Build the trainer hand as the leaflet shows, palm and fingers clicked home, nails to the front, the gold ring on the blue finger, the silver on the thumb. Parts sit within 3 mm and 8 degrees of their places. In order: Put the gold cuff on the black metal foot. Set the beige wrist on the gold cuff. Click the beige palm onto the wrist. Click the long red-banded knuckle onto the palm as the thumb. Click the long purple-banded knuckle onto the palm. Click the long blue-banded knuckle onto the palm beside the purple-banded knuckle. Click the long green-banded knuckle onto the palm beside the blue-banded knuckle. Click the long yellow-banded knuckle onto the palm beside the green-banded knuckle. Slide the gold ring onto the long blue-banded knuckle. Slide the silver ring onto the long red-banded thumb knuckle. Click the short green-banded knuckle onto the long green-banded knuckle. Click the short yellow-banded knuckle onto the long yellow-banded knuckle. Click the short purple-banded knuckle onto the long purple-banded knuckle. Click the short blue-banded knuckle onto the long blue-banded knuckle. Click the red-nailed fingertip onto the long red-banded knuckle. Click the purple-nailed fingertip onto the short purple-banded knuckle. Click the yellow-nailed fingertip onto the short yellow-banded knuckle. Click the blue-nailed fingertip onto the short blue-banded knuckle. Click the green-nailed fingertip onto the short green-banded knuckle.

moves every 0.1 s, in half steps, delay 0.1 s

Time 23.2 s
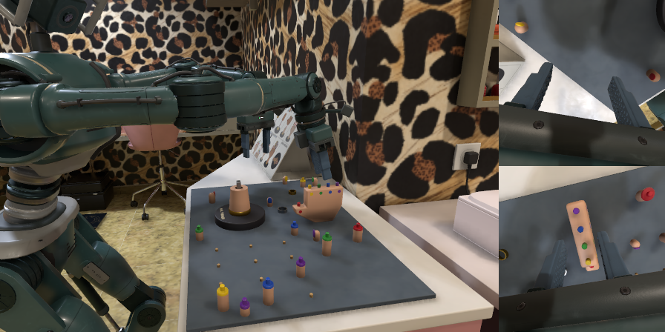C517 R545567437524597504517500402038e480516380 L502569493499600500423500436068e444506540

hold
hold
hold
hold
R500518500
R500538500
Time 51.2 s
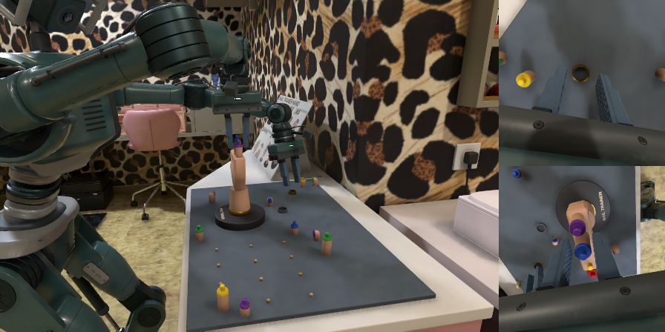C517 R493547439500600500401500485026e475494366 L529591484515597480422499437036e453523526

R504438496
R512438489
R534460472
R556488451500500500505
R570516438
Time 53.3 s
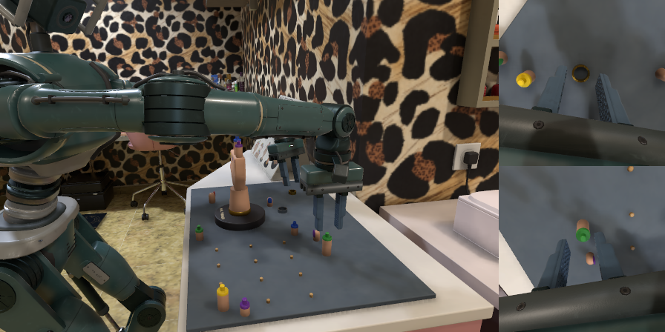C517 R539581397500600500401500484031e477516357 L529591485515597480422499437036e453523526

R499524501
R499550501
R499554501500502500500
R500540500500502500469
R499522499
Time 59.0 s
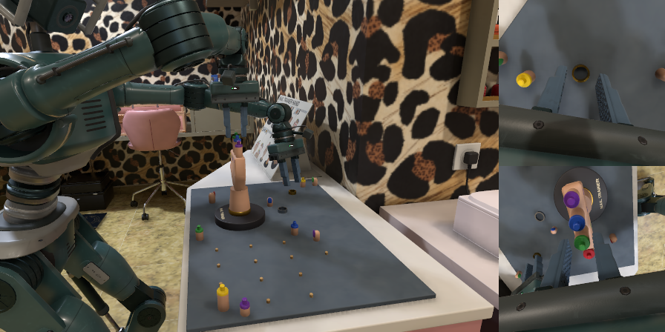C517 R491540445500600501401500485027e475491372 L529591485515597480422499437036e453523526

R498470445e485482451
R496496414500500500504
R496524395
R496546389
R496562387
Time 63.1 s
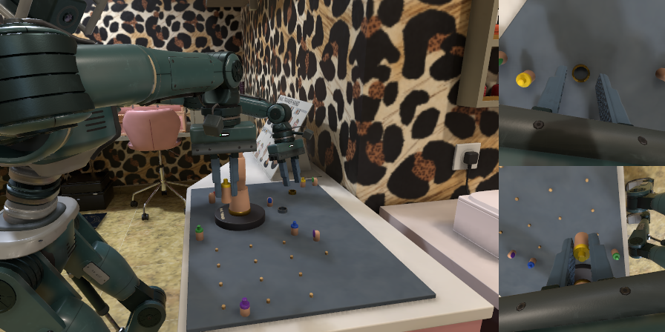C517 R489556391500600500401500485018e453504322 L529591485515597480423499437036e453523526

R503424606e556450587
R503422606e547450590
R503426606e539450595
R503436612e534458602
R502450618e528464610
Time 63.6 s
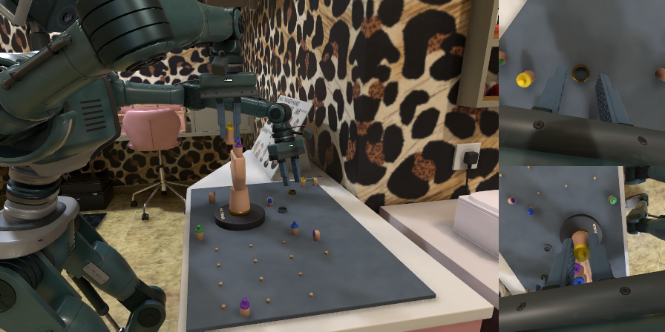C517 R489535420500600500401500485018e467490346 L529591484515597480423499437036e453523526

R504470622e522472616
R502490618
R503510592
R502524561
R502536528
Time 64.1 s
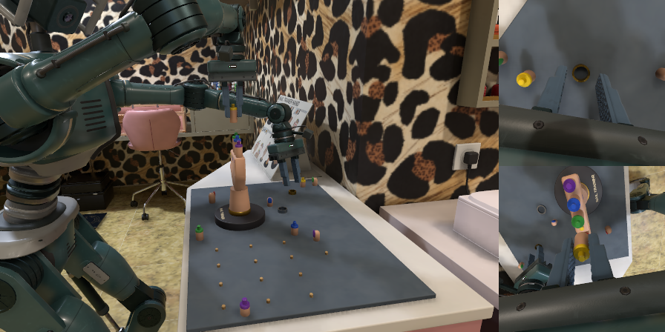C517 R490531449500600499401500485018e473485376 L529591485515597480423499437036e453523526

R502540509
R503526500
R501508499
hold
hold
R499516499
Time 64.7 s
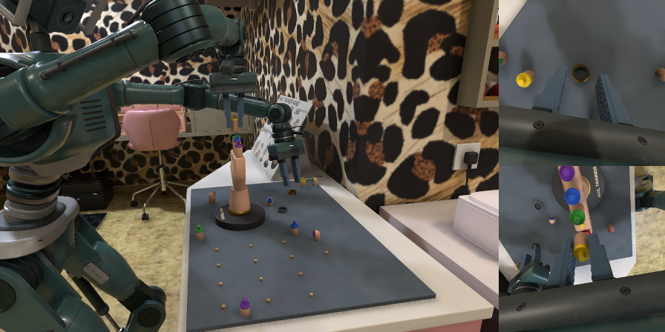C517 R490537451500600500401500485018e474488378 L529591484515597480422499437036e453523526

R499532499
R499540499
R500536500
R500528500
R500520500
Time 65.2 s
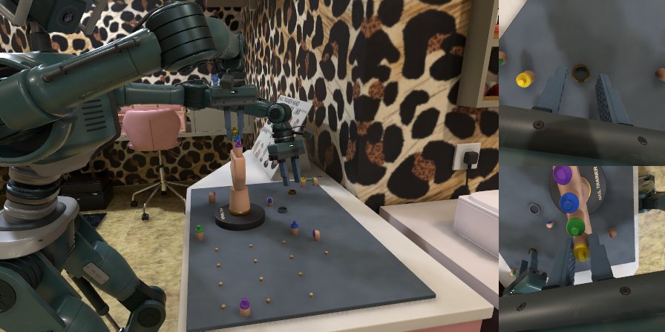C517 R490545451500600500401500485018e476491378 L529591484515597480422499437036e453523526

R500514500
R499514499
R500516500
R499518501
R499520501
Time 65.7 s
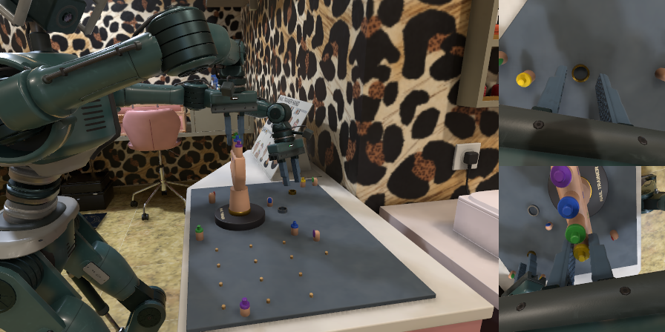C517 R490548451501600500401501485018e476493378 L529591484515597480422499437036e453523526

hold
hold
hold
R500510500 L500518500
R500502500499498501510 L500534500500498500500
R500500500500498500509 L500536500
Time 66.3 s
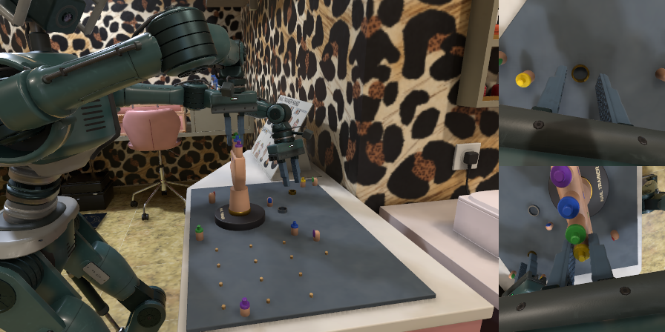C517 R491548451501600500401501485018e476493378 L529592484515597480422499437036e453524526

L501524501500498500463
L500512500
L500504500
hold
hold
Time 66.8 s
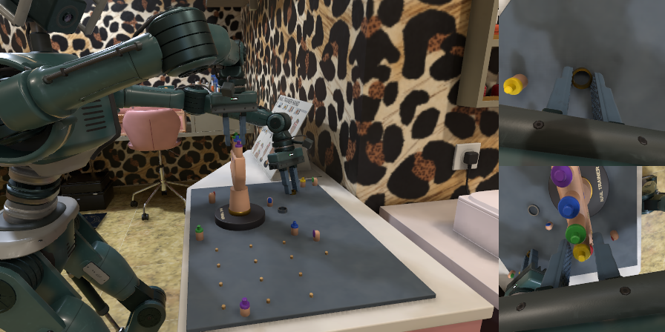C517 R491548451501600500401501484027e476493378 L529598484515597480423499436023e453527525

hold
R500496500
R500474500
R499450499500500503500
R495438494e489468497
R488444481e487466482 L500498500
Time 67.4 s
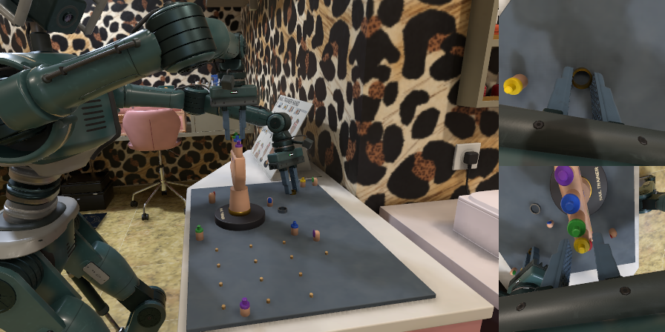C517 R490543451500600500401500484027e476491378 L529598484515597480423499436023e453527525

R472464452 L499480499
R456490426500500500504 L496456493500502500500
R454522423 L482432478500508500500e499458514
R459550432 L466420460500514500500
R464584441 L455414449500518500500
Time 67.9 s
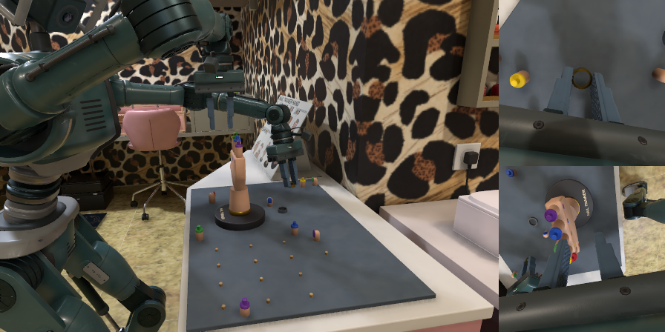C517 R482537437500600501401500484031e472487363 L527590482515597480422499438023e453522527

R468610448 L453410443500518503500
R471620451 L451408439500520503500
R471620454e497552462 L451408439500520500500e500450497
R472616458e498548469 L450408440500520500500e496448493
R476608462 L449406441499520501500e501450486
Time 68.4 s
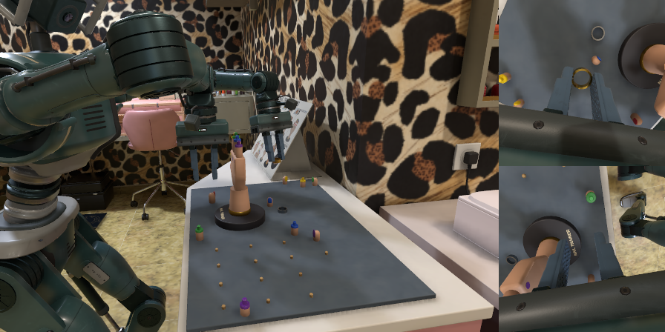C517 R474565423500600500401500484031e472500349 L515565467512597478412500452023e451509529

R483582472 L450408440500520503500e501454480
R491552484 L450412440501520501500e502454473
R496524493 L450424440500520500500
R499508499 L450442440499520501500
L450468440499520501500
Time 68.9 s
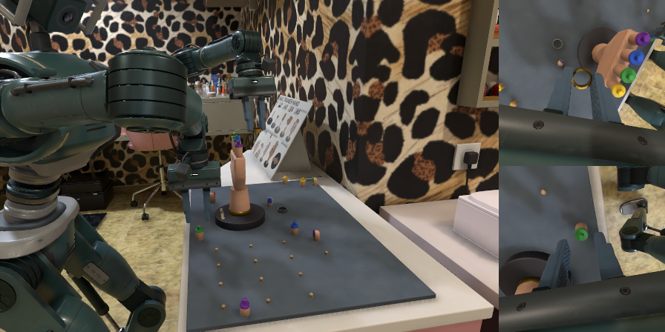C517 R470585416500600500401500484031e471509345 L501541451507597476405500470023e452497524

L451490444500518500500
L466512460500512500500
L484522480500508500500
L496518493
L499506499
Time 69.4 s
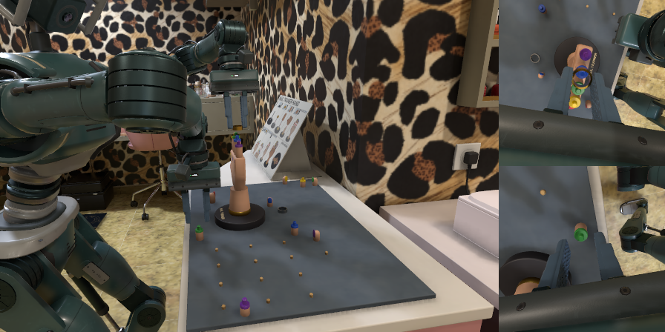C517 R470585416500600500401500484031e471509345 L491538439504597475401499483023e454495519

hold
hold
L500514500
L500526500e500508506
L500524500e501506501
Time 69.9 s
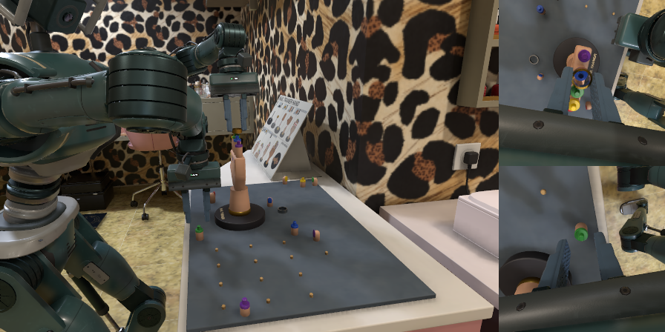C517 R470585416500600500401500484031e471509345 L491540439504597475401499483023e454496519

L500516500e500504503
L500514500
L500512500
L500506500
hold
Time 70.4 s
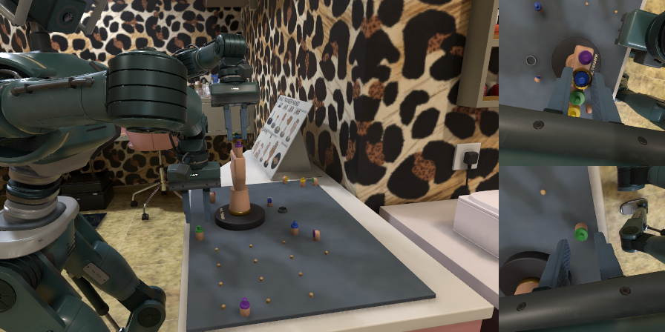C517 R470585416500600500401500484031e471509345 L491545439504597475401499483023e454498519

hold
L500516500
L500530500
L500534500
L500530500
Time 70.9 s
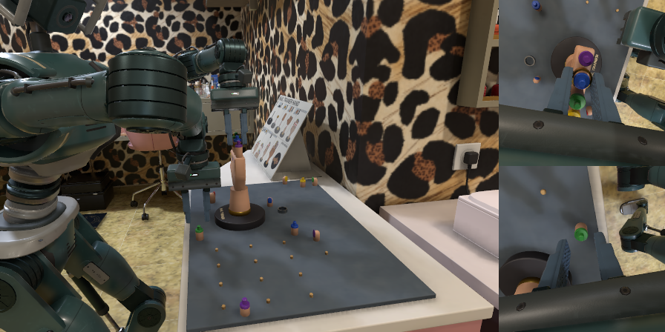C517 R470585416500600500401500484031e471509345 L491549439504597475401499483023e454500520

L500520500
L500510500500500500510
hold
hold
L500500500
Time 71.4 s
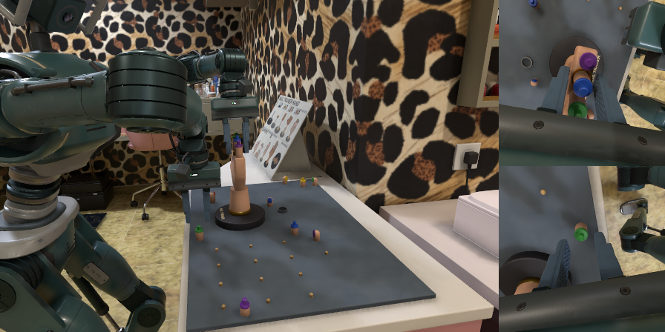C517 R470585416500600500401500484031e471509345 L491553439504597475401499483033e455502520

L500496500
L500476500
L500452500
L500432500e495464491
L504424502e492458491
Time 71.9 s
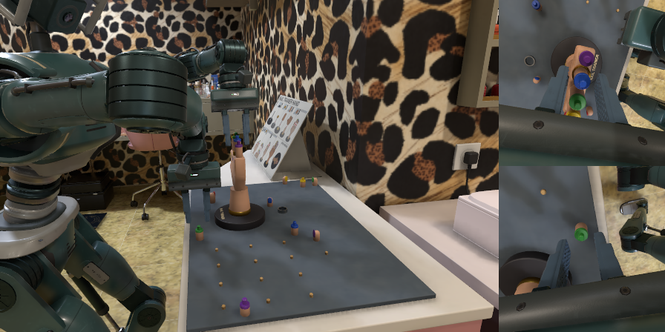C517 R470585416500600500401500484031e471509345 L491546439504597475401499483033e454500520

L521442511
L540470520499500501506
L557500526
L563526529
L553560525
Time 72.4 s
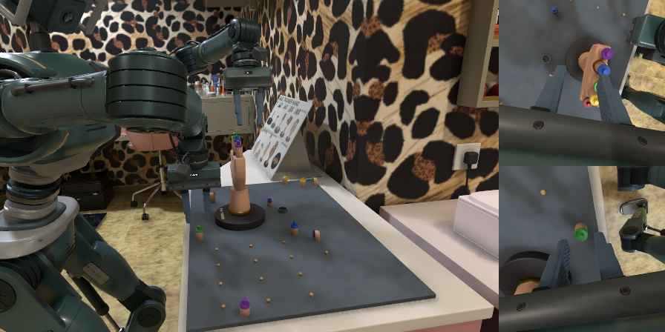C517 R470585416500600500401500484031e471509345 L501537444503597474401498483039e454496517

L540592517e508544503
L533610515e508550503
L535616517e507558502
L535618517e507562496
L533616515e507562490
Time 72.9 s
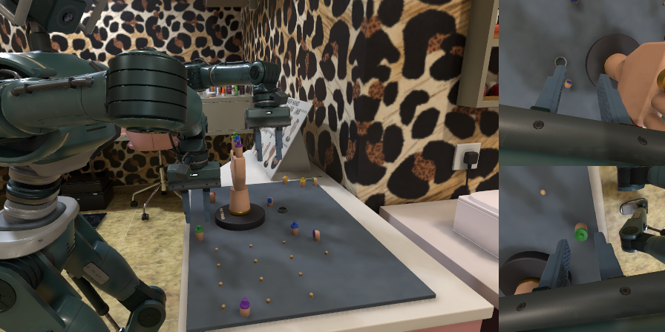C517 R470585416500600500401500484031e471509345 L511564448503597474401498483039e457508517

L531608513e503556486
L528596512e505550479
L521572511
L514548506
L506522503
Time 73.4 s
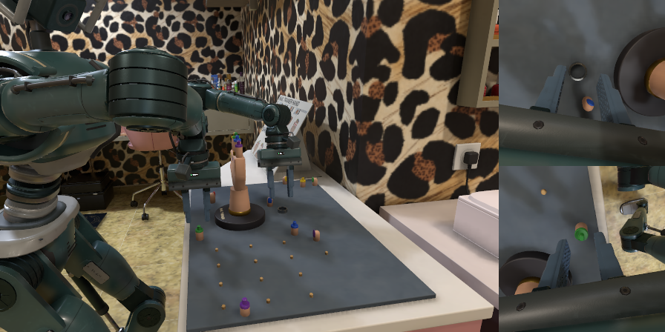C517 R470585416500600500401500484031e471509345 L518590452502597474401498483039e458523512

hold
hold
L500500500
L501504499
L500516500
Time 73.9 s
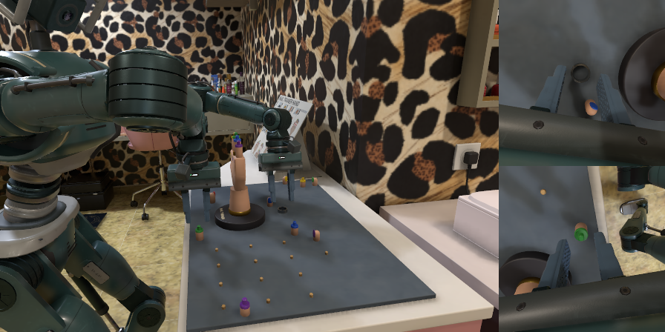C517 R470585416500600500401500484031e471509345 L518591452503597474401498483039e458524512

L500528500
L500532500
L500524500500498500461
L500512500
hold
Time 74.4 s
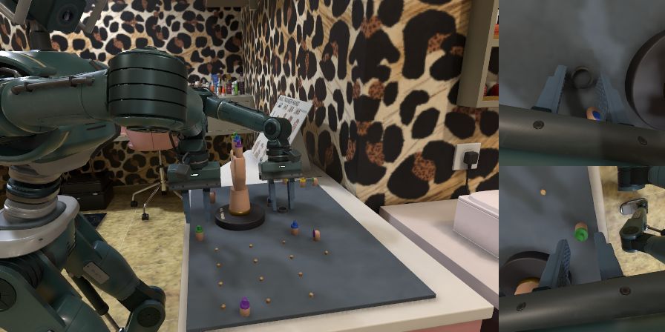C517 R470585416500600500401500484031e471509345 L518598452503597474402498482033e458528510

hold
hold
hold
L500496500
L500478500
L497454500
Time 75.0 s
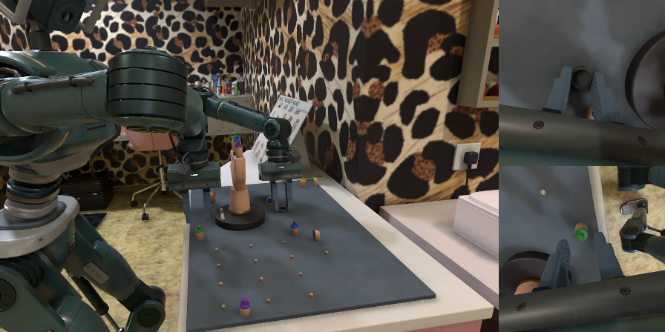C517 R470585416500600500401500484031e471509345 L518597452503597474402498482025e458528510

L486428502e499456525
L473406506e496442537
Re500498500 L466392507e490438539
L463388507e486440538
L460388507e485444533
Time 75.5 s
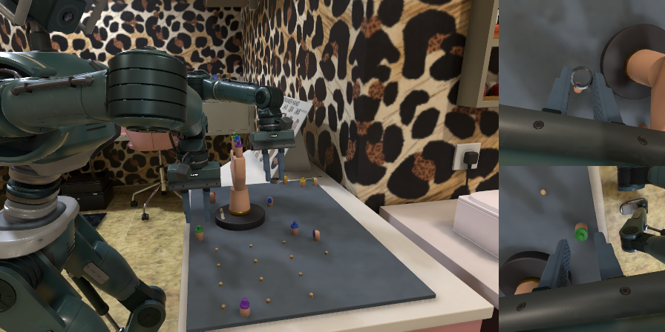C517 R470585416500600500401500484031e471509345 L513574453504597474402499482025e457516518

L459388505e483440526
L457388507
L452394509
L444412511
L437436512
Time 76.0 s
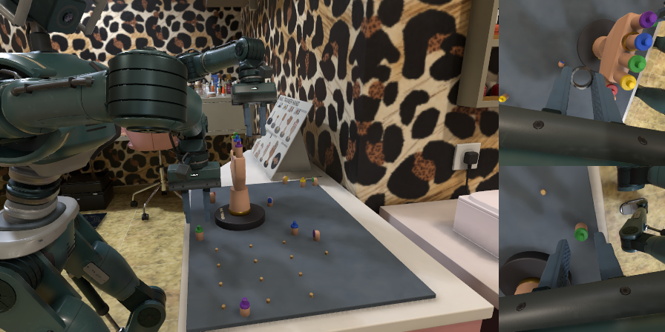C517 R470585416500600500401500484031e471509345 L501544455504597475402499482025e452501526

L437472512
L446502509e479496533
L466524504e488504522
L486530502
L497522500
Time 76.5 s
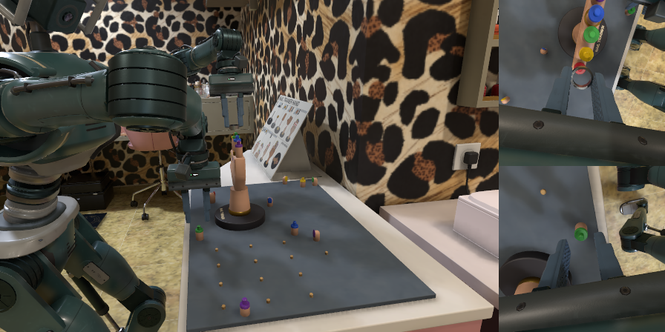C517 R470585416500600500401500484031e471509345 L488541458504597475402499482025e446497535

hold
L500500500
hold
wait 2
L500522500
L501546501
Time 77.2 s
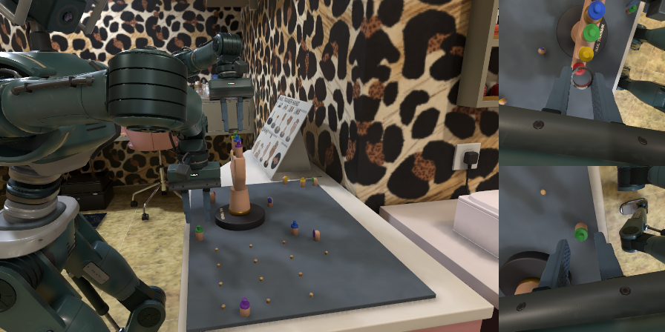C517 R470585416500600500401500484031e471509345 L488543458504597475402499482025e446499535

L501556501
L500550500
L500536500
L500522500
L500514500
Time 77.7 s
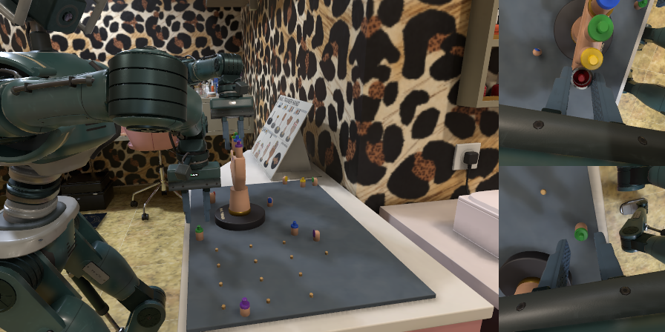C517 R470585416500600500401500484031e471509345 L488555458504597474402499482025e447505536

L500510500
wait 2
L500500500
hold
L500502500
L500514500e499498501
R500504500 L500526500
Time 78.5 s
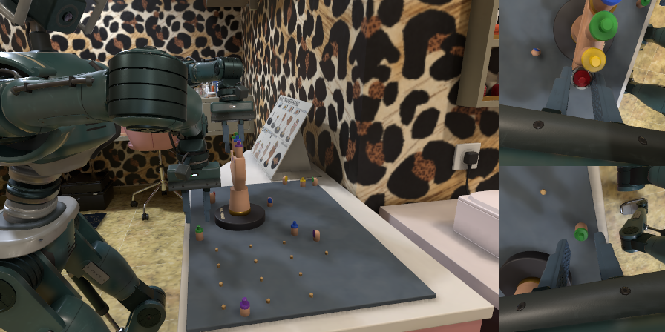C517 R470585416500600500401500484031e471509345 L488557458504597474402499482025e447506536

R500522500 L500528500
R500542500 L500524500
R501546501 L500516500
R503538500500502500470 L500508500500500500510
R501520499 L500504500
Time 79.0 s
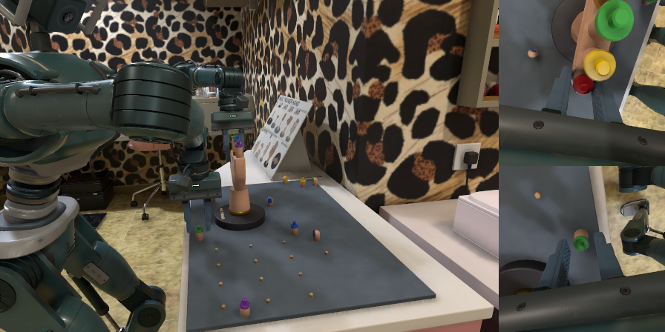C517 R470592417500600499401500484031e472513346 L488564458503597474402499482025e447508536

hold
hold
hold
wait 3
L500496500
L500476500
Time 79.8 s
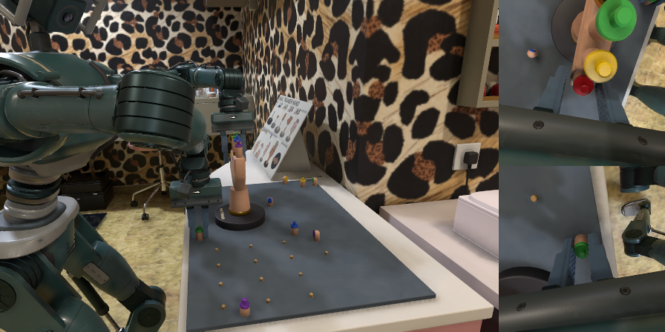C517 R470595416500600499401500485017e472514347 L488564458504597474402499482035e447508536

R500496500 L500452500
R501476501 L500426500
R503450506 L501414501
R512422516 L504426504500498500500e495460494
R522400526 L511452509500492500495
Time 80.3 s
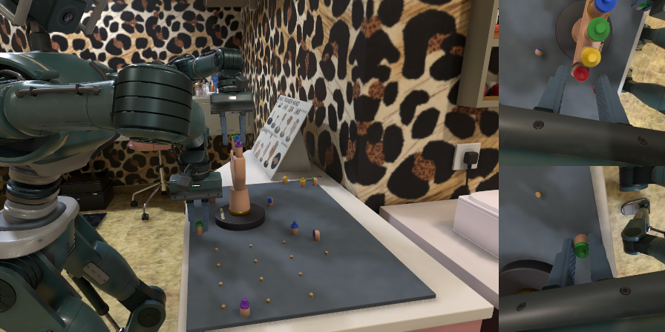C517 R470589417500600500401500485017e472512346 L488549458504597474402499482035e446502536

R527388535 L527490521499480499500
R530386541e502440531 L544522533497470500500
R532388544e501440537 L563550548496456498500
R536388545 L576564555494448497500
R538390547 L580570563494444497500
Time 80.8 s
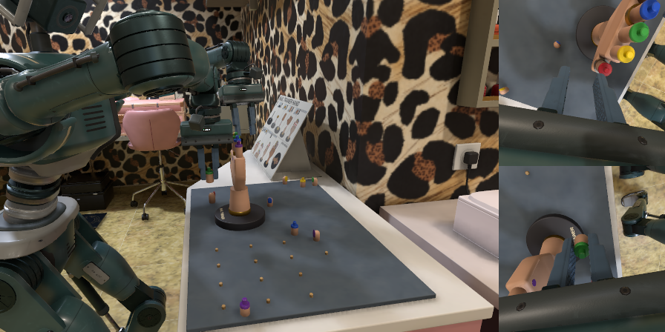C517 R477559427500600500401500485017e472497353 L498549465510596475408499460030e445501538

R539396551 L582572566496442496500
R543412558 L585572566496440496500
R546436558 L582572566497440494500e509526492
R536470545500500497500 L582572566497440494500e515526484
R524496529 L582570566497442494500e519534477
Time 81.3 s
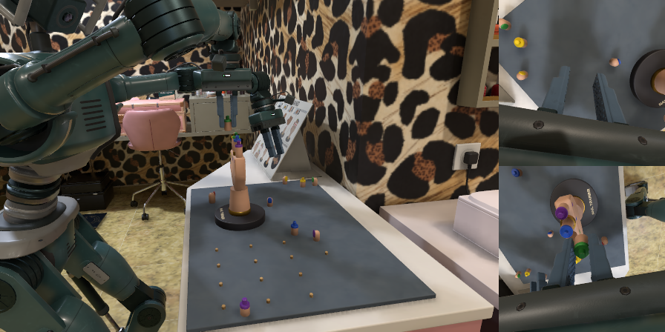C517 R488533441499600500401499485017e473487368 L520569482525595481442499418030e446510538

R512504513 L577566563499446493500e520536471
R504504504 L567560555499452493500e521530467
L551546540499464496500
L534528525500476497500
L517514512500488497500
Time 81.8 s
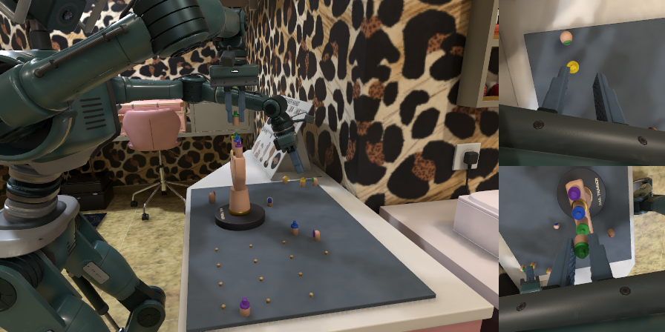C517 R491533445500600500401500485017e474486373 L538585498535593494485499401030e451519531

L506502503
hold
hold
R500512500
R499522499
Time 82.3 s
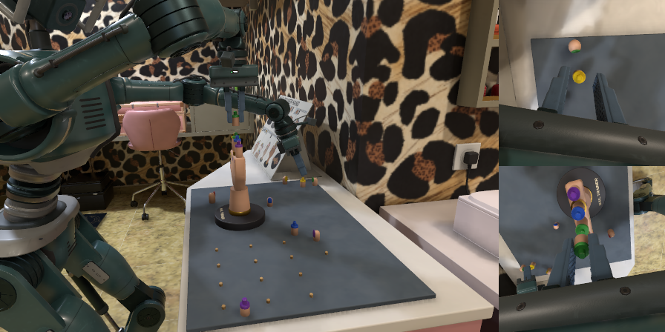C517 R491533445500600500401500485017e474486373 L540587499536593496490499400030e452520529

R499524499499500501500
R500518500
R500514503
R499514501
R500516500
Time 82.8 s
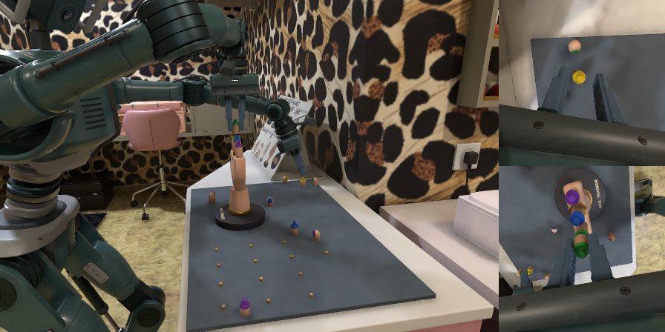C517 R491538445500600499401500485017e475488373 L540587499536593496490499400030e452520529

R500516500
R500518500
hold
hold
hold
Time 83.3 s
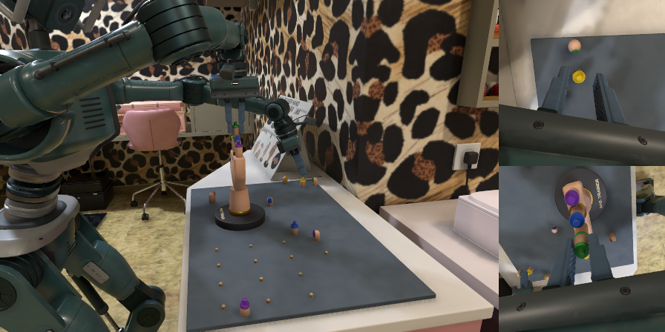C517 R491539445500600500401500485017e475489372 L540587499536593496490499400030e452520529

R500508500 L501526501501498501500
R500500500501500501510 L501548501
R500500500501500501509 L500550500
L500536500500500500470
L500520500
